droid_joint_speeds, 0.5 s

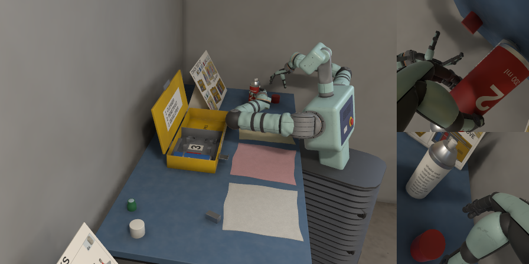R joints 8 90 25 123 102 -93 71, 465 -400 117, 0 1 -100, 99 -13 0, 81, tips 13 -10 103, 18 89 104, 3 89 105. L joints 92 29 -76 108 2 -44 14, 520 -182 134, 92 -38 -5, 39 92 1, 45, tips 13 -12 104, 17 -70 108, 4 -70 106. Torso joints 155. Base. Camera -263 1616 946, 47 -73 -49, -84 -55 2

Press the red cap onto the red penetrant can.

[-0.01, -0.21, -0.26, 0.06, -0.38, 0.13, -0.03, 0.00, 0.000, 0.000, 0.000, 0.000, 0.000, 0.000, 0.000, 0.000, 0.000, -0.17, -0.05, -0.03, -0.07, -0.23, 0.07, 0.00, 0.62, 0.000, 0.000, 0.000, 0.000, 0.000, 0.000, 0.000, 0.000, 0.000, -0.001, 0.000, 0.000, 0.000]
